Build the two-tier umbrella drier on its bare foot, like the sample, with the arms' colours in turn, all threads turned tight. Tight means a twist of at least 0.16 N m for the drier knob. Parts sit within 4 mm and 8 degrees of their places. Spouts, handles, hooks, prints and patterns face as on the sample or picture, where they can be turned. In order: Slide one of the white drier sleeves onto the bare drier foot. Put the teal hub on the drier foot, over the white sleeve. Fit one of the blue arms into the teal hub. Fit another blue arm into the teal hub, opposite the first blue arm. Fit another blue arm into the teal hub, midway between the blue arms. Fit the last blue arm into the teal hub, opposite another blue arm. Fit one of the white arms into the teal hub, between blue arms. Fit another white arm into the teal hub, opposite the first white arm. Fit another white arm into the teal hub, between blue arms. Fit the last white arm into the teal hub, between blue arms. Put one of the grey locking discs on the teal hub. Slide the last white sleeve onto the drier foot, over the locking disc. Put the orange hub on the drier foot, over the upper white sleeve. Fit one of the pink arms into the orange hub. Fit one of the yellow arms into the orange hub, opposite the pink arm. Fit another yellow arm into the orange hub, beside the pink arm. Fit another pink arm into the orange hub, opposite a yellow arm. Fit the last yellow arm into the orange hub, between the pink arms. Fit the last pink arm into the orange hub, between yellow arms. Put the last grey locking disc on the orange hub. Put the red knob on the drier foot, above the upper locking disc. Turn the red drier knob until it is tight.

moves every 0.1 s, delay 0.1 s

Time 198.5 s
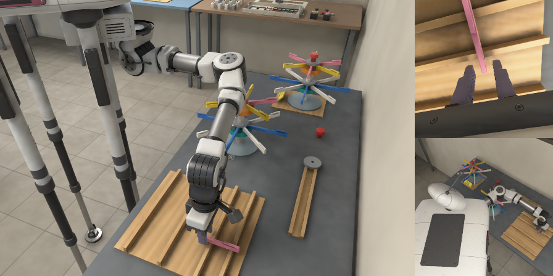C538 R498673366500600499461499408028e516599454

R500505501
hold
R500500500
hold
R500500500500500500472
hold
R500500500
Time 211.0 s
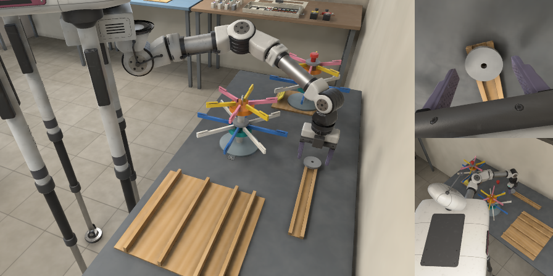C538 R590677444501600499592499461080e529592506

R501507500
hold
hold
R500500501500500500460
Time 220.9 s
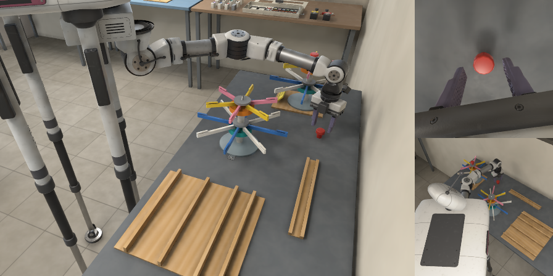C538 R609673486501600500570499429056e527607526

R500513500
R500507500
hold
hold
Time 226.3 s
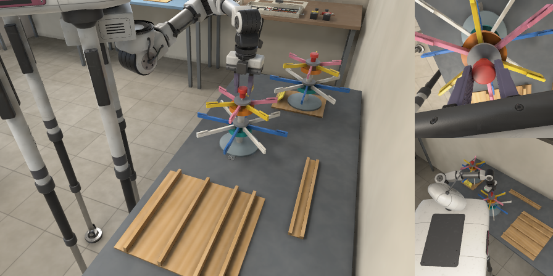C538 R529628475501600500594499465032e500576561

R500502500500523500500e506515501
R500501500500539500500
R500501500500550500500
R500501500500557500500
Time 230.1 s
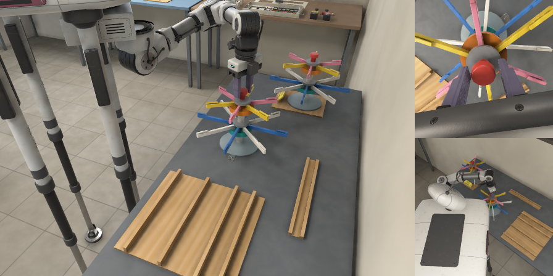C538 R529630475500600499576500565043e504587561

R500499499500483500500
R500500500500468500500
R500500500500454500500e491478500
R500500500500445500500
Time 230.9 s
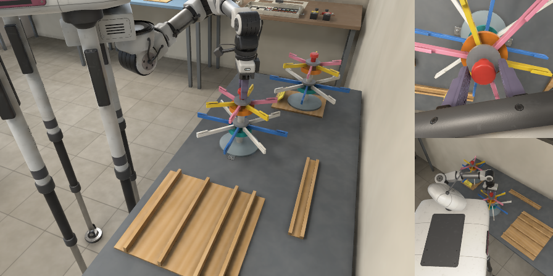C538 R529629475501600500487501599043e500576561

R500500500500441500500e499498500
R500500500500441500500e501502500
R500500500500441500500e498497500
R500500500500441500500e501502500
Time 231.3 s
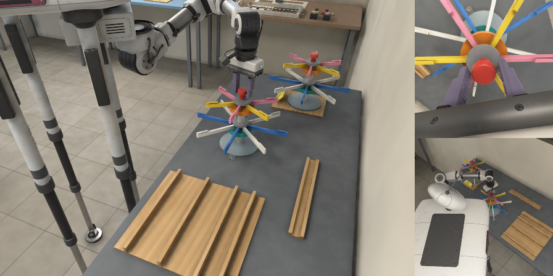C538 R529629475501600500419501558043e500576561

R500500500500441500500e500500500
R500500500500441500500e502505501
R500500500500442500500e499499500
R500500500500442500500e501503500
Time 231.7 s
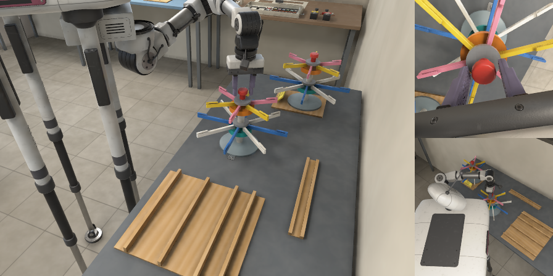C538 R529629475501600500402501481043e500576561

R500500500500441500500e499497500
R500500500500441500500e501502501
R500500500500441500500e498496500
R500500500500441500500e501502499
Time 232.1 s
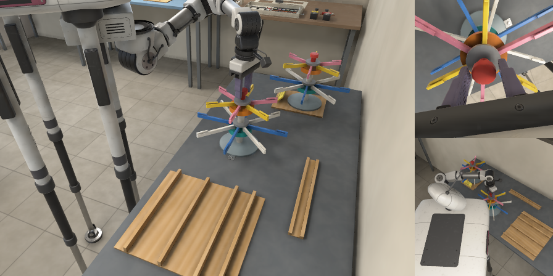C538 R529629475500600500446500416043e500576561

R500500500500441500500e498497500
R500500500500441500500e501502500
R500500500500441500500e499497499
R500500500500441500500e501502500
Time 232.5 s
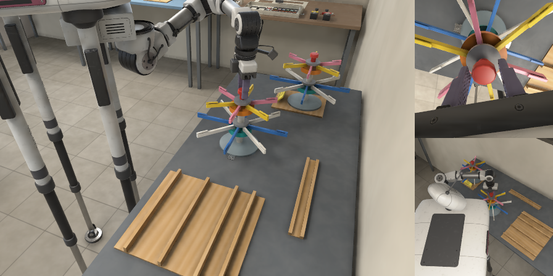C538 R529629475501600499524499403043e500576561

R500500500501441500500e499497500
R500500500500447500500e502504500
R500500500500458500500e501501499
R500500500500473500460
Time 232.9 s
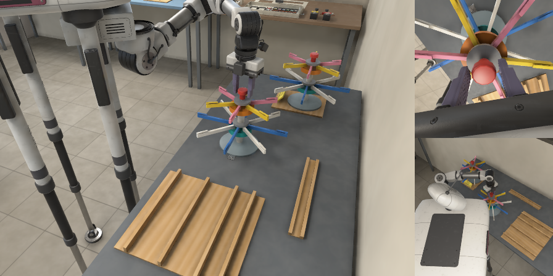C538 R529629475501600500586499449043e500575561

R500500500500487500460
R500500500500497500460
R500500500500500500464
hold
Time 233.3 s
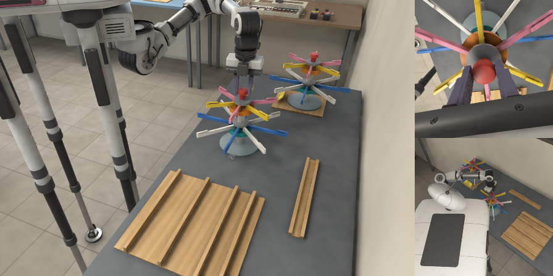C538 R529629475501600499596499472032e500575561

hold
R500501500500506500500
R500501500500517500500
R500501500500532500500
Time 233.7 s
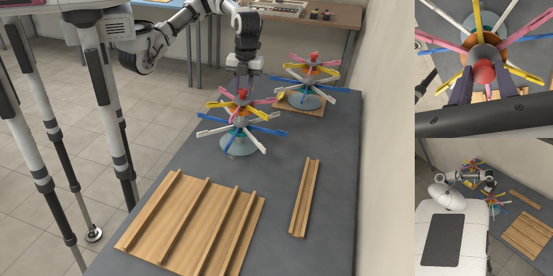C538 R529629475501600499594499467032e500575561

R500501500500546500500e509522501
R500501500500555500500
R500501500500558500500
R500501500500558500500e506516500
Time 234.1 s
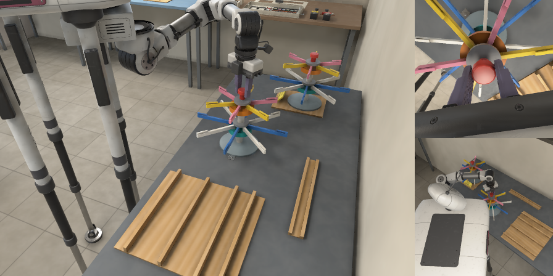C538 R529629475501600499556499417032e503582561

R500501501500558500500e502507500
R500501501500559500500e500501500
R500501501500559500500e499498500
R500501500500559500500
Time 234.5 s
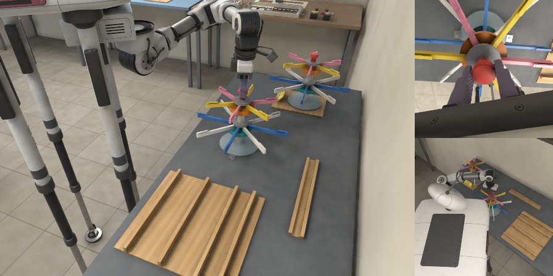C538 R529629475501600499480499402032e504586561

R500501500500558500500e499497500
R500501500500558500500
R500501501500558500500e498497501
R500501501500558500500e501504500
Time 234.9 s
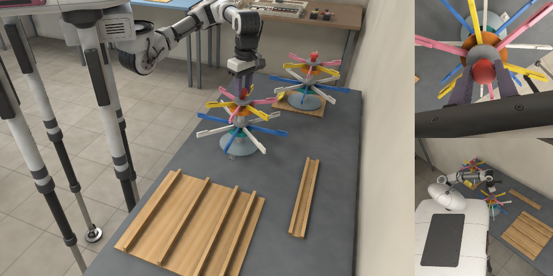C538 R529629475501600499415500447032e504586561

R500501500500558500500e500500500
R500501500500558500500e500500500
R500501500500558500500
R500501501500558500500e499499501
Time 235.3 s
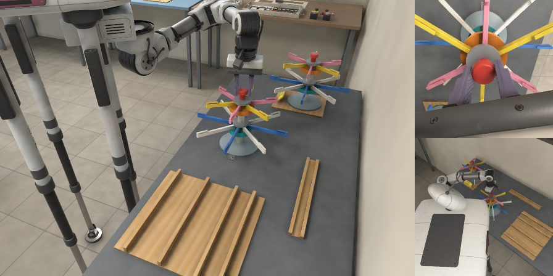C538 R529629475501600500403501524032e504586561

R500501501500559500500e499499501
R500501501500558500500e497493501
R500501500500558500500
R500501500500558500500e499498501
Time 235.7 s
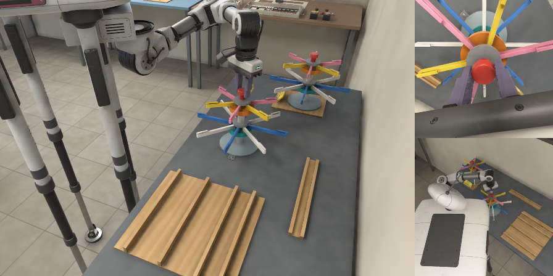C538 R529629475501600500449501586032e504586561

R500501500500559500500e500501500
R500501501500558500500e499500501
R500501501500558500500e500502501
R500501501500552500500
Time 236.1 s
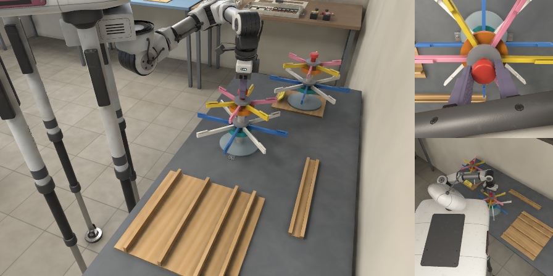C538 R529629475501600500527500596032e504587561

R500501500500542500500
R500501500500527500500
R500500500500513500500
hold
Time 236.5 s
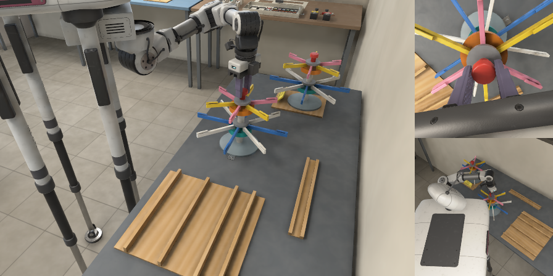C538 R529629475501600500571500571032e506589561

hold
R500500501500500500511
hold
hold
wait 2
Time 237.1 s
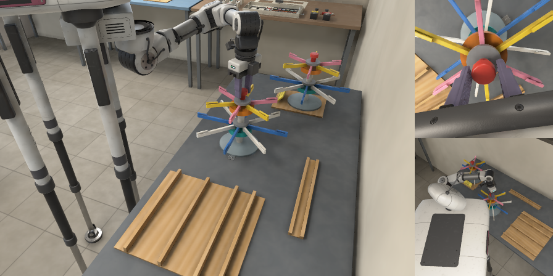C538 R529629475501600500572500570043e506590561

hold
R500501499500498500500
R500500499500489500500
R500500500500477500500
R500500500500461500500
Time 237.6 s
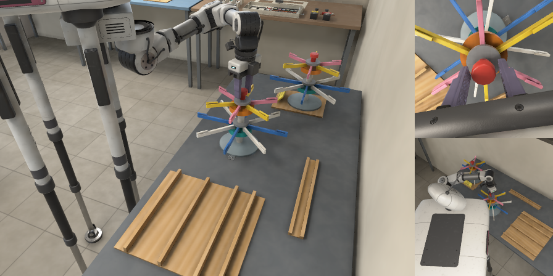C538 R529630475501600500568500573043e506589561

R500500500500450500500e491478502
R500500500500444500500
R500500500500442500500
R500500500500442500500
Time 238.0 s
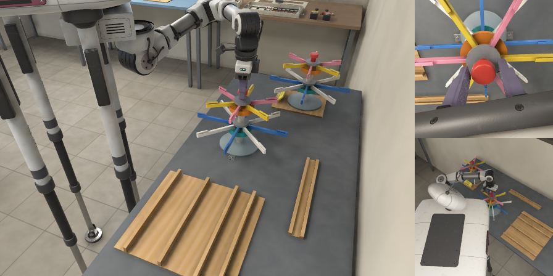C538 R529630475501600500512500599043e503582561

R500500500500442500500e495490501
R500499500500442500500e497494500
R500500500500442500500e500502501
R500500500500442500500e498497501
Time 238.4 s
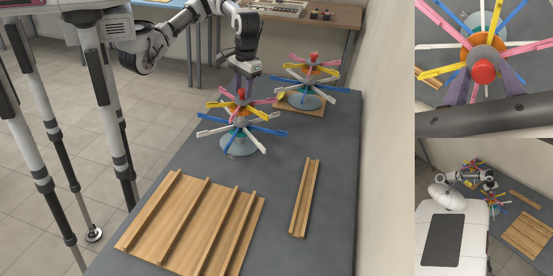C538 R529630475501600500437501577043e500576561

R500500500500442499500e501504501
R500500500500442499500
R500500500500443500500e501503501
R500500500500443500500e499498501
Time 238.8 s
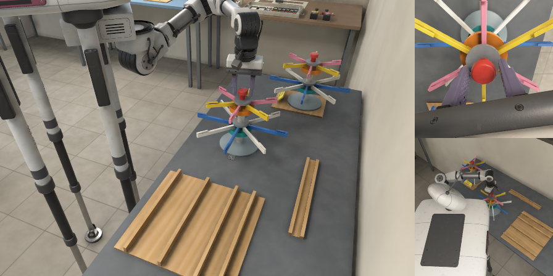C538 R529630475501600500400501508043e500576561

R500500500499442500500e502506501
R500500500500442500500e499497500
R500500500500442500500e501503501
R500500500500442500500e499497499
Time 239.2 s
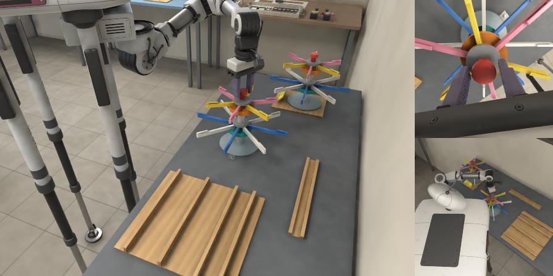C538 R529630475501600499424500435043e500576561

R500500500500442500500e501504501
R500500500500442500500e499497499
R500500500500442500500e501503500
R500500500500442500500e499496498
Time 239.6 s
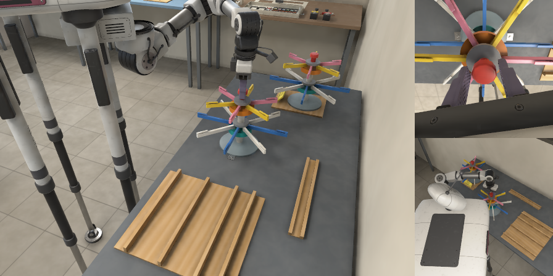C538 R529630475501600499494499400043e500576561

R500500500500442500500e501503501
R500500500500442500500e499497499
R500500500500444500500e502504500
R500500500500453500500e501502500
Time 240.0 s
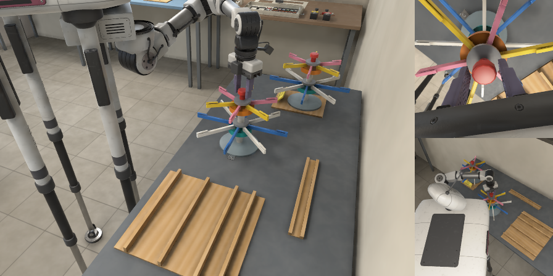C538 R529630475501600499568499427043e500576561

R500500500500466500460
R500500500500481500460
R500500500500493500460
hold
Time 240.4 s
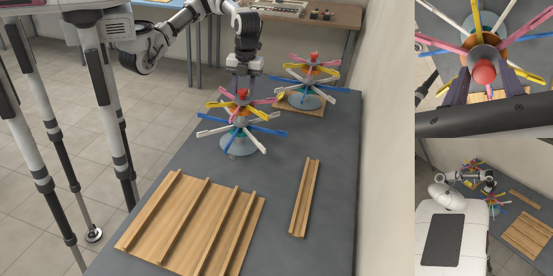C538 R529630475501600499595499469043e500575561

R500501500500500500466
hold
R500501500500502500500
R500501500500511500500
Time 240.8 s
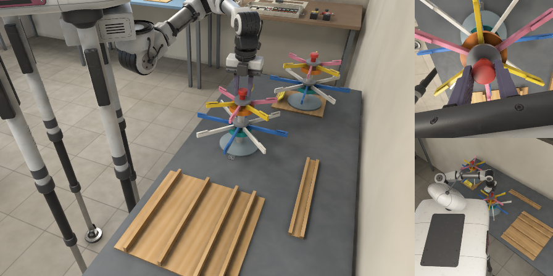C538 R529629475501600499595499470032e500575561

R500501500500524500500
R500501500500539500500
R500501500500551500500e510523500
R500501500500557500500
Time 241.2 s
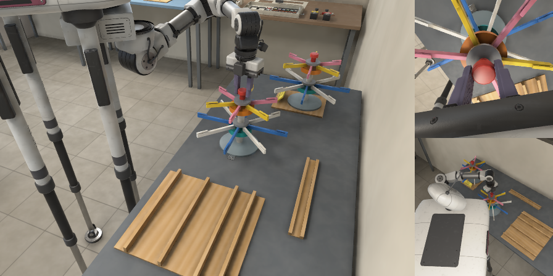C538 R529630475501600499577499437032e501578561

R500501500500559500500
R500501500500559500500e505513500
R500501500500559500500e502506500
R500501500500559500500e499499501
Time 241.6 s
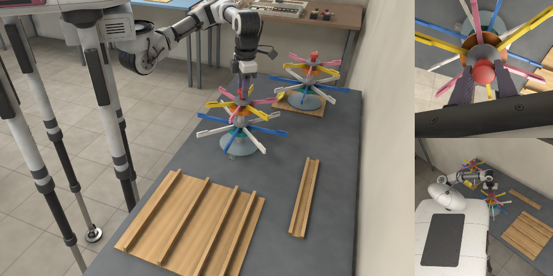C538 R529630475501600499508499400032e504586561

R500501501500559500500e499499500
R500501501500558500500e501502499
R500501501500558500500e500500500
R500501500500558500500
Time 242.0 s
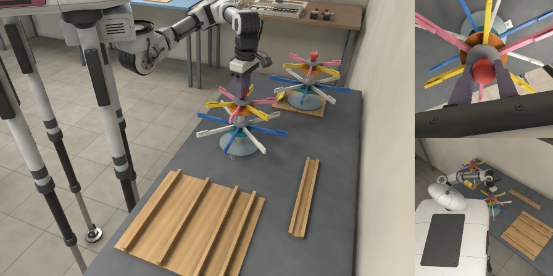C538 R529630475501600499434500425032e504586561

R500501500500558500500e499498500
R500501500500558500500
R500501501500558500500e499498500
R500501501500559500500e500500500
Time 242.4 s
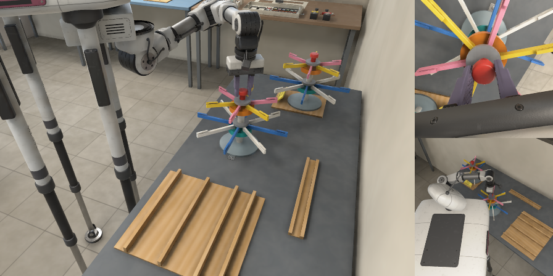C538 R529630475501600499400501495032e504587561

R500501500500558500500e501502500
R500501500500558500500e500500500
R500501500500558500500e500500500
R500501501500559500500e497494501
